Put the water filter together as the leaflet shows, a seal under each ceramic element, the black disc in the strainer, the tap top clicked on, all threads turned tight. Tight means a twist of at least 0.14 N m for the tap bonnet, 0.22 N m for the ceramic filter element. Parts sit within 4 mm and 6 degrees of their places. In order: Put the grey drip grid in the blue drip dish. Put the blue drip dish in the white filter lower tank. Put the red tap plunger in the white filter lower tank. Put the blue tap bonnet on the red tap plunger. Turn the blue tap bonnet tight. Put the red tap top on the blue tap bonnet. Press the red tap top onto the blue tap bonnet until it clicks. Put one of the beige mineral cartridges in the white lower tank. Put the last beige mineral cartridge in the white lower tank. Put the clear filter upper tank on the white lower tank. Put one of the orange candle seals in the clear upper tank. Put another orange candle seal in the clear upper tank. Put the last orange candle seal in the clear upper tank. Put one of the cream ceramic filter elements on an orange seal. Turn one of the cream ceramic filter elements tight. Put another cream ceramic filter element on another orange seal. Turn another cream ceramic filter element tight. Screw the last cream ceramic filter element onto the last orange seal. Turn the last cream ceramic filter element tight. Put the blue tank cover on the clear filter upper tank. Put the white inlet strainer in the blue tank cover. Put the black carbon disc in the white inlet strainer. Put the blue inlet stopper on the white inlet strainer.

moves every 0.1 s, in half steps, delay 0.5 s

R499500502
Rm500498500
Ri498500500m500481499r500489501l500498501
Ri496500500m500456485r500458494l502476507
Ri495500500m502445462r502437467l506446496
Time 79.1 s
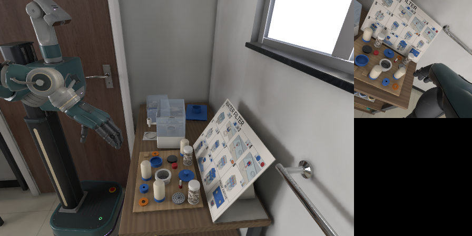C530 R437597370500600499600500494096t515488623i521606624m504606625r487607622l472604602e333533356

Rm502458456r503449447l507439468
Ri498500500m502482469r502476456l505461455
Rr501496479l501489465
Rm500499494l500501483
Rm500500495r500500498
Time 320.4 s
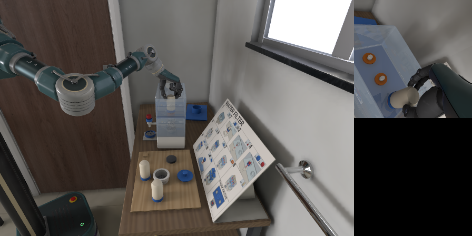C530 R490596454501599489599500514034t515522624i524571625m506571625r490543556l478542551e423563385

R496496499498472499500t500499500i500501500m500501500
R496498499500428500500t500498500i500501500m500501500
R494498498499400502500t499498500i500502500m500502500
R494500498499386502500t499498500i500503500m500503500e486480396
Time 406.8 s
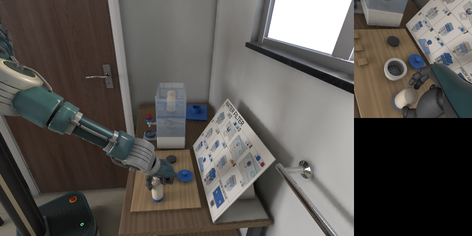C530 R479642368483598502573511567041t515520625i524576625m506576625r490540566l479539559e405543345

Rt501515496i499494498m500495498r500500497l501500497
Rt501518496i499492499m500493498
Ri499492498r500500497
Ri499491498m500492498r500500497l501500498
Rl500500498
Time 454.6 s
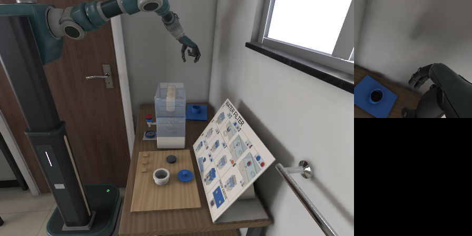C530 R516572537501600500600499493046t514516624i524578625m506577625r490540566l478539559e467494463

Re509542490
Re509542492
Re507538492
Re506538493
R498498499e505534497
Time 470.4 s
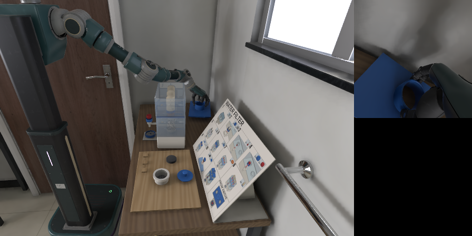C530 R534646543502600501599498488058t516514624i524586626m506587625r490543556l478542551e456574483

R497446497e501454502
R497452497e500456506
R497454497e500456508
R497458497e499456510
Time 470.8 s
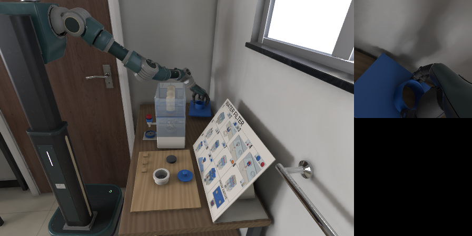C530 R534640543503600501599498488058t516514624i524586626m506587625r490543556l478542551e457569483

R497468497e496460515
R496484499e496478515
hold
hold
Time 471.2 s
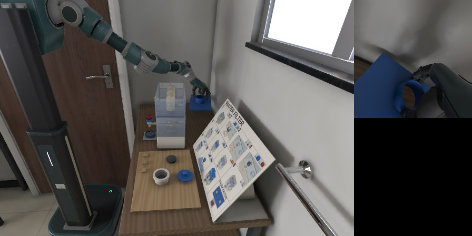C530 R535631543503600501599498488058t516514624i524586626m506587625r490543556l478542551e457559482

hold
hold
R497480497
R497462495
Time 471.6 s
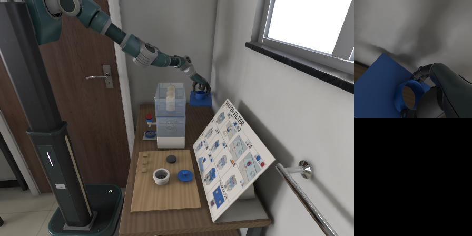C530 R534627543502600501599498488058t516514624i524586626m506587625r490543556l478542551e456554483

R492436491
R487418488
R484406485
R482402484
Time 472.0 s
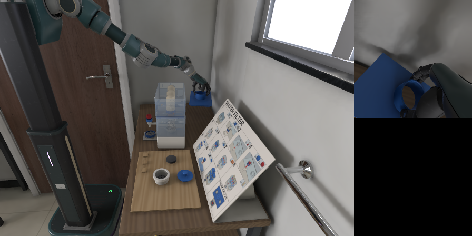C530 R534626543502600501599498488058t516514624i524586626m506587625r490543556l478542551e457554482

R482400484
R482400484e520464466
R480402482e519464470
R478404475
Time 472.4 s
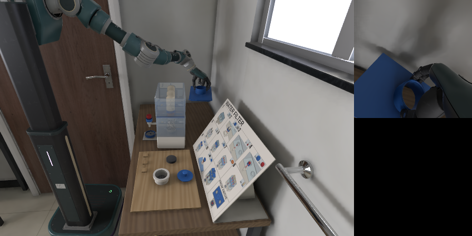C530 R533610541503600501599497488058t516514624i524586626m506587625r490543556l478542551e460550473

R468418459
R459436442499498502500
R451462425499496502500
R447482416498496501500
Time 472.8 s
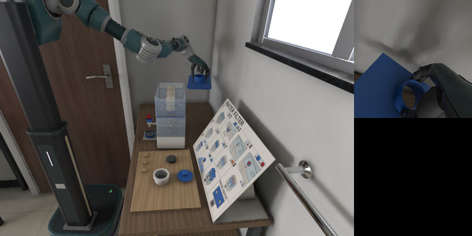C530 R529590538503600501599497488058t516514624i524586626m506587625r490543556l478542551e464543465

R447494412498496501500
R448496414498496501500e453520424
R448498414498496501500e450516423
R446498413e443514425
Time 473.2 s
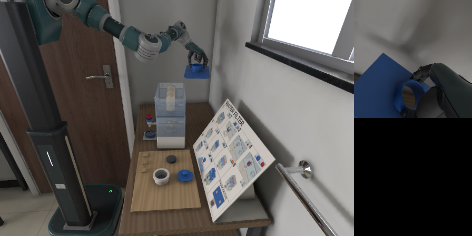C530 R521576528502600501599498489058t516514624i524586626m506587625r490543556l478542551e462544453

R446498413498496501500e438512428
R447496416e433506429
R447498416498496501500e430502432
R447498418499496502500e423502436
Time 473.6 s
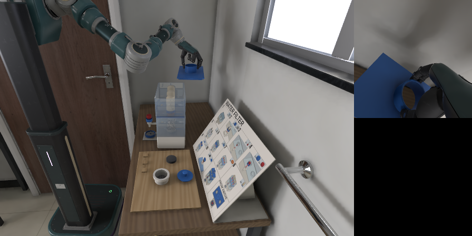C530 R512576512502600500600498492058t516514624i524586626m506587625r490543556l478542551e451549437

R448498420499496502500e411520453
R453498426498496501500e413520462
R462510445e427512471
R473520463498498499500e442514485
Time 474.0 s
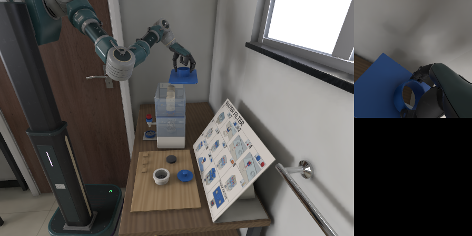C530 R501575493501600499600499495058t516514624i524586626m506587625r490543556l478542551e437551421

R487528482e457524504
R495526496e475526514
R498516501e491516510
hold
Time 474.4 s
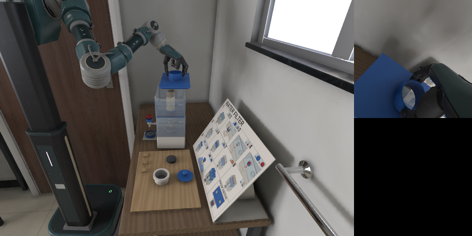C530 R491575477501600499600499498058t516514624i524586626m506587625r490543556l478542551e419554412

hold
hold
hold
hold
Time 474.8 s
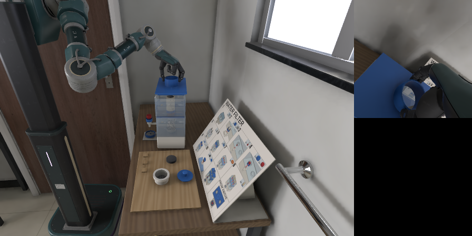C530 R489581473501600498600499499058t516514624i524586626m506587625r490543556l478542551e412558413

R498500506
R498500508
R498498508
R498498506
hold
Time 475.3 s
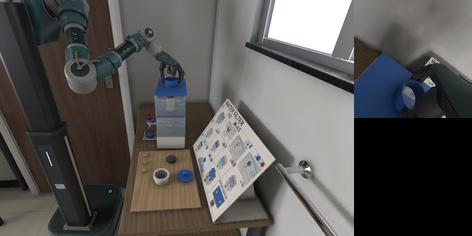C530 R489581473501600498600499499058t516514624i524586626m506587625r490543556l478542551e412558413

hold
hold
R496500501
R496500501501498502500
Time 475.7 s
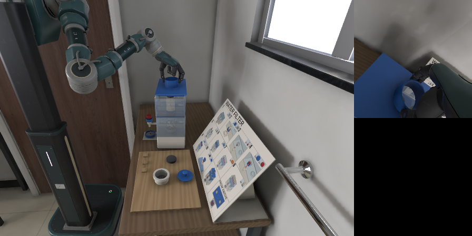C530 R489581474501600498600499499058t516514624i524586626m506587625r490543556l478542551e413559413

R496502501
R498506501
R498510501
R498510501
R497508503
R497508503
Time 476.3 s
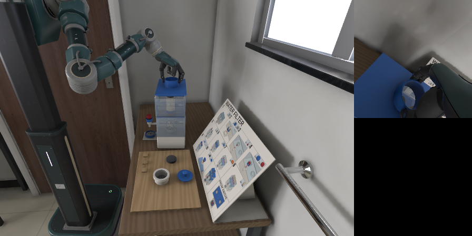C530 R489582474500600499600500499058t516514624i524586626m506587625r490543556l478542551e412559413

R498510501
R499498502
R499496504
hold
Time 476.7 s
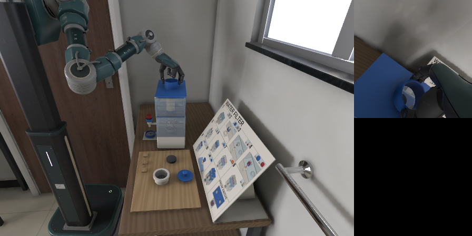C530 R489584473499600499600501499058t516514624i524586626m506587625r490543556l478542551e411559413

hold
hold
hold
Rt501531493m500482496
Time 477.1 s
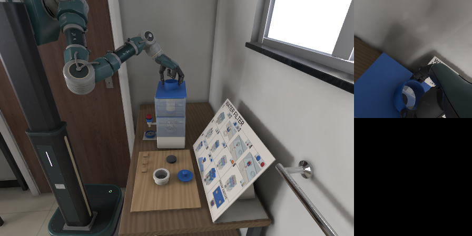C530 R489584474500600499600500499058t516514624i524586626m506587625r490543556l478542551e411559413

R495500503
hold
R496504501
R498508501
R498510501t502530494i498486499
R499498502500500500500
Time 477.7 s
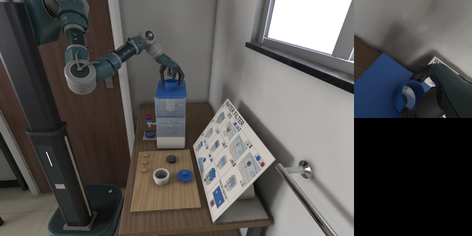C530 R489584474500600499600500499058t516514624i524586626m507587625r490543556l478542551e411560413

R499496502499500502500i498487499m499484498
hold
hold
hold
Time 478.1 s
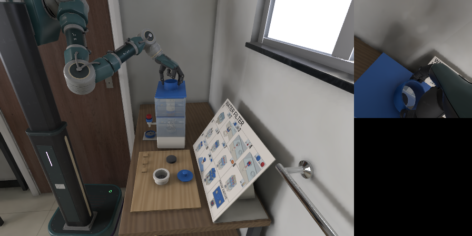C530 R488585474501600499600499499058t516513625i524585626m507586625r490543556l478542551e410560413

hold
hold
R498502501499502502500
hold
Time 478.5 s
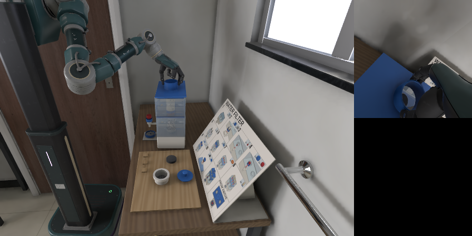C530 R489584474500600499600500500058t516513625i523585625m506586625r490543556l478542551e411560413

R498504501
R498506501
R498510501
R498512501
R498496501499500502500t501530493i499488499
hold
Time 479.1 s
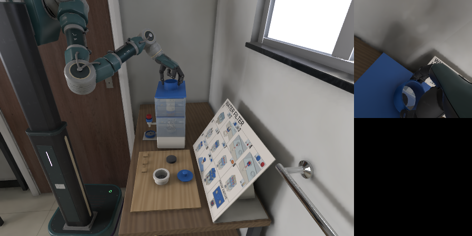C530 R488585474500600499600500499058t515513625i523585625m506586625r490543556l478542551e411560414

R499500502
hold
R498500501
hold
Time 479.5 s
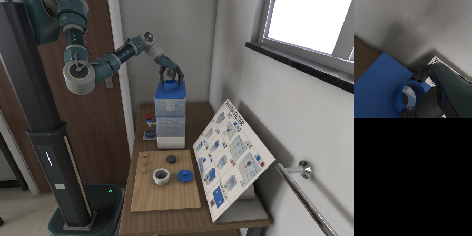C530 R488585474501600499600499499058t515512625i523585625m506586625r490543556l478542551e410560414

Rt501531493
R499498502
R501496502
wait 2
R497498503
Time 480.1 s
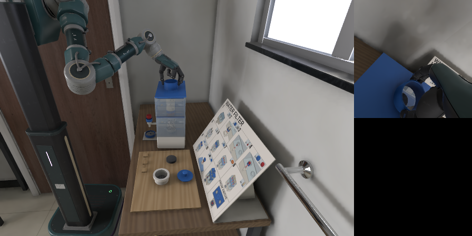C530 R488584474500600499600500499058t515513624i523585625m506586625r490543556l478542551e411560414

hold
hold
R497500503501500502500
R497502503501502504500
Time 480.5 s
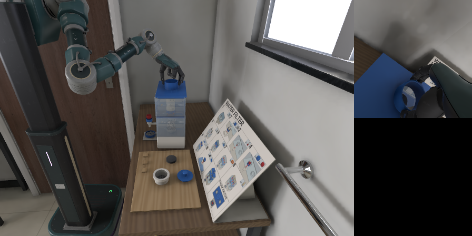C530 R489584474500600499600500499058t515513624i523585625m506586625r490543556l478542551e411560414

R497506503
R497508503499500502500
R498498501500500500500
R498496501499500502500t502530494
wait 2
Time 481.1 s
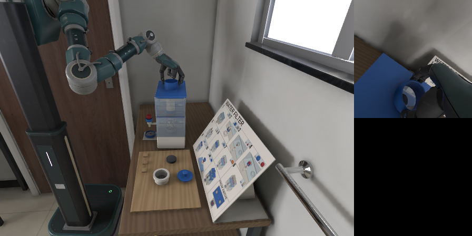C530 R489584474499600499600501498058t514513624i523585625m506586625r490543556l478542551e412560414

hold
hold
hold
R497502503499500504500t503530494
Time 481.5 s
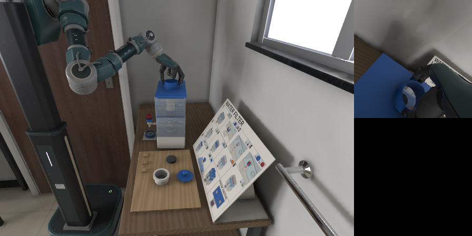C530 R489584474498600499600502498058t514513624i523585625m506586625r490543556l478542551e412560414

R497502503501500504500t503529494
R498506501501500504500
R498510501
R498498501500500500500
R498498501499500502500
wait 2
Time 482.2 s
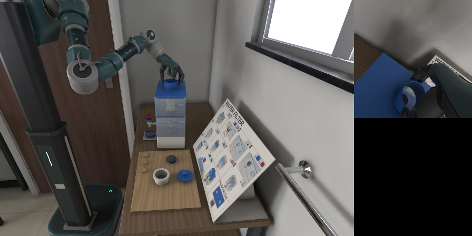C530 R489584474497600499600503498058t515513624i523585625m506586625r490543556l478542551e412560414

hold
hold
hold
R499496504501502504500
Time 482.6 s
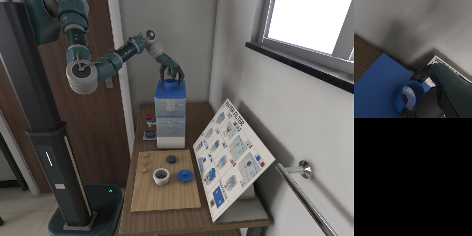C530 R489584474497600499600503499058t515512624i523585625m506586625r490543556l478542551e413560414

R501494504500502506500
hold
hold
R498498501499500502500
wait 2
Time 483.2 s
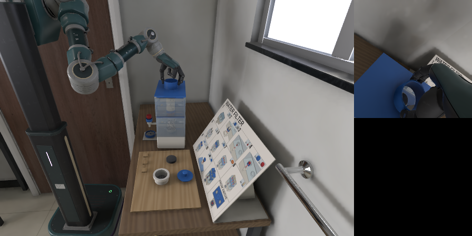C530 R489583474494600499600506498058t515513624i523585625m506586625r490543556l478542551e414560415

Rt501529494i499489499m501485497
hold
R498500501
R498500499
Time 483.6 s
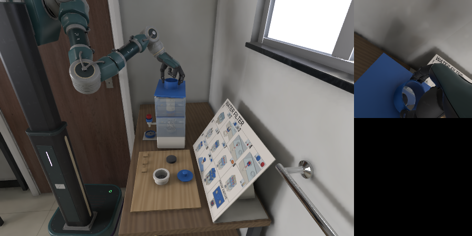C530 R489583474494600499600506498058t515513624i523585625m506586625r490543556l478542551e415559415

hold
R498500501
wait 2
R496500501501500498500
R493502502500498494500
R493502502
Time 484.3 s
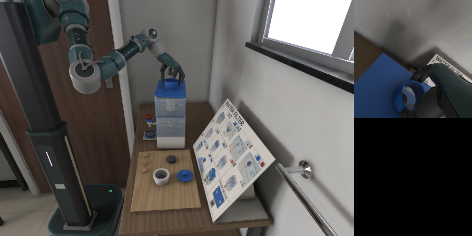C530 R489583474494600499600506498058t515513624i524585625m506586625r490543556l478542551e415559415

R495504503
R498508501
R499508502
R497506503
R497506503501500498500
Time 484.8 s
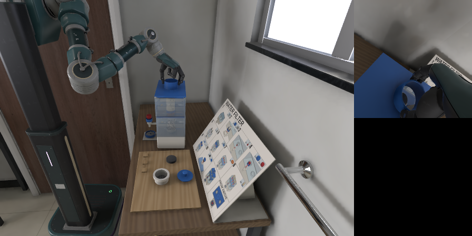C530 R488584474496600499600503499058t515513624i524585625m506586625r490543556l478542551e412560414

R498506501
hold
R499498502
hold
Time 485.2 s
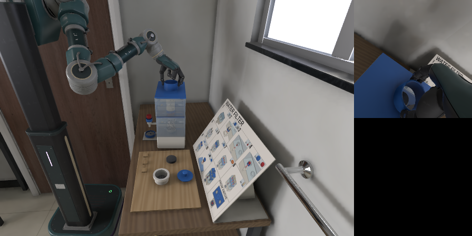C530 R488586474496600499600504499058t515513624i524585625m506586625r490543556l478542551e412560414

hold
hold
hold
hold
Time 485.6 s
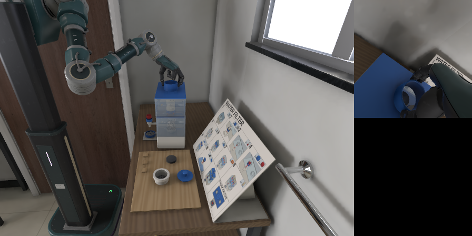C530 R488586474497600499600503499058t515513624i524585625m506586625r490543556l478542551e411560414

Rt501518498i499493500m500491499
Rt500503500i500499500m500498500
Rt500499500i500501500m500501500
Rt500499500i500502500m500502500
Rt500499500i500502500m500502500
R497496503t500499500i500503500m500503500
R499482504t500491499i500507500m500507500r500498502l500499502
R502468501t500492499i500504500m500505500r500499504l500499503
R498460485500504500500t500495500i500501500m500502500r500498507l501497504
R494458463500508500500t500497500i500501500m500501500l501499505
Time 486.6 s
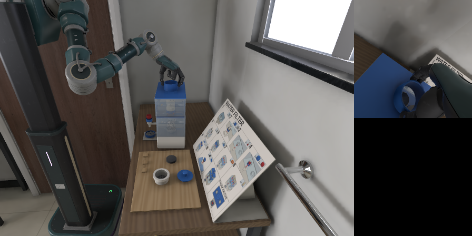C530 R488586474497600499600503499064t515509625i524587625m506588625r490543556l478542551e411560414

R490472428500512500500r500500504
R486490398500518500500m500500501r500500502l500500503
R485502379500522500500r500500502
R486510375499522498500m500499500l500500502e419496485
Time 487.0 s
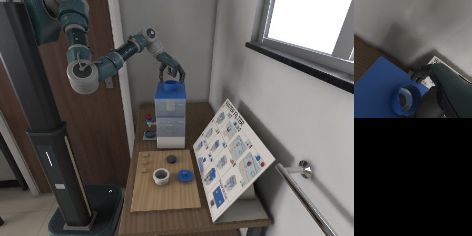C530 R489579471497600499600503497075t515502624i524591625m507593625r490541561l478539554e413559414

R487526382499520498500r500500502e420512504
R487544388499520498500r500499501e426514512
R488566399498518499500r500499501
R488582407498518499500
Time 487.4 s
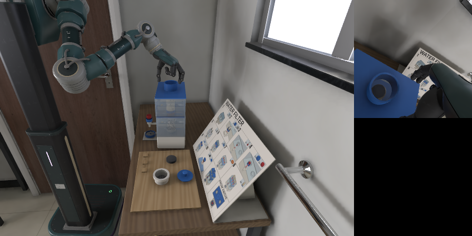C530 R487577453497600500599503486078t515501624i524593625m507594626r490541564l478539558e401556408

R489594418499516498500e457508512
R488600426499514498500e468506509
R489602430501512498500
R491604431501512498500
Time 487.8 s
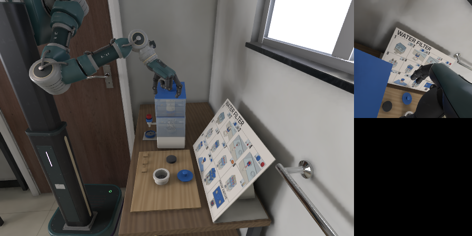C530 R485588426498600500595502470078t515501624i524593625m507593625r490540566l478539559e385558409

R491604431499514498500
R492602433498512499500
R492592441498510499500e521496494
R496580451499510498500e526480476
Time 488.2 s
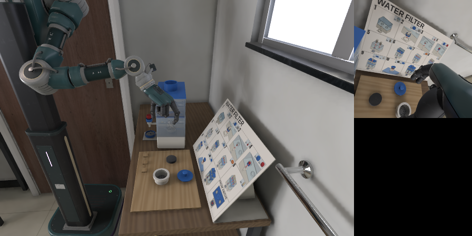C530 R483610409498600501592502461078t515501624i524593625m507593625r490540566l478539559e377559411

R495566465499508498500e528480477
R496556484e527490485
R497542495e524492490
R498530499e521494492
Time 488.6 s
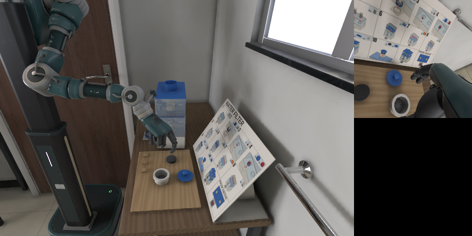C530 R482628397498600501589502454078t515501624i524593625m507593625r490540566l478539559e379562413

R499516502e514496494
hold
hold
R498496501
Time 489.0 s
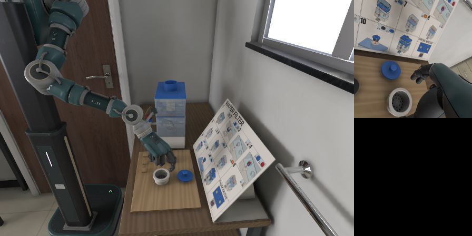C530 R481642391499600500587501451078t515501624i524593625m507593625r490540566l478539559e383558410

R498498501
hold
R499504502
R500514500e515500500
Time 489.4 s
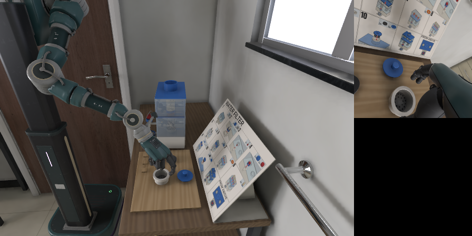C530 R481643391499600500587501451078t515501624i524593625m507593625r490540566l478539559e385558409

R498526499t500503500i500498500m500499500e520498497
R498530499t500508501i500496501m500497501r500500499l501500499e524496497
R498528501t500503500i500497500m500498500r500501500l501500500e522498496
R498522501t500506500i500497500m500497500r500500499e520498497
R496514501t501509500i499495500m500495500r500500498l500500498e516498496
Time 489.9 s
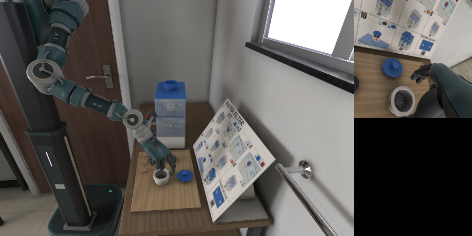C530 R481644391499600500587501451078t515501624i524593625m507593625r490540566l478539559e386558409

R498504501t500504500i500497500r500500501l500500501e512494495
R499500502t500504500i500495500m500495500r500500501e510494495
Ri500499500m500499500l500500501e507496496
Rt500510499i500497500m500497499r500500498l500500499
